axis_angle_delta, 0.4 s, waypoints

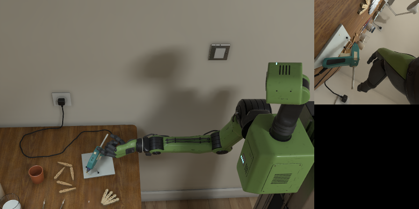R 607 -344 136, 79 -61 -3, 62 79 0, 52, tips 15 1 125, 15 92 125, 6 43 74, -10 40 66. Camera 544 736 1400, -10 -72 -69, -99 8 6

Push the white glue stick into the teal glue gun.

position: 1.3 -2.2 -0.4; rotation: -1.00 0.03 -0.06 14.8; gripper: 5.2; thumb: 0.0 0.0 0.0; index: 0.0 0.0 0.0; middle: 0.0 0.0 0.0; ring: 0.0 0.0 0.0
